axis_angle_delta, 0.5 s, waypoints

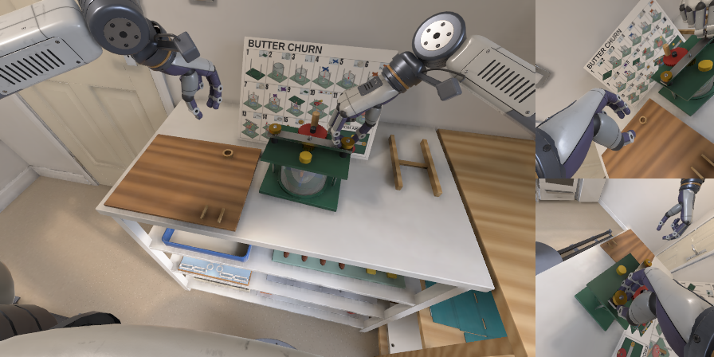R 559 -77 176, 0 -1 -100, -22 98 -1, 16, tips 13 34 123, 24 69 125, 6 60 123, -9 40 61, -20 39 55. L 532 241 231, 0 0 -100, -95 32 0, 30, tips 15 -24 124, 24 -69 125, 6 -70 126, -10 -40 66, -21 -39 59. Base. Head 12 51. Camera 126 16 529, 62 13 -77, 21 -98 0

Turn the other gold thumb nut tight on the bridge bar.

right position: -0.2 0.1 0.1; rotation: 0.03 -0.01 -1.00 30.5; gripper: 0.0; thumb: 0.8 3.5 -1.6; index: -0.3 -2.1 -0.6; middle: -0.1 -1.0 -0.2; ring: -0.1 0.1 -0.4; little: 0.0 0.1 -0.3
left position: -0.1 -0.1 0.1; rotation: 0.72 -0.68 -0.12 0.1; gripper: 3.1; thumb: 0.0 0.0 0.0; index: 0.0 0.0 0.0; middle: 0.0 0.0 0.0; ring: 0.0 0.0 -0.1; little: 0.0 0.0 0.0
base: 0.0 0.0 0.0
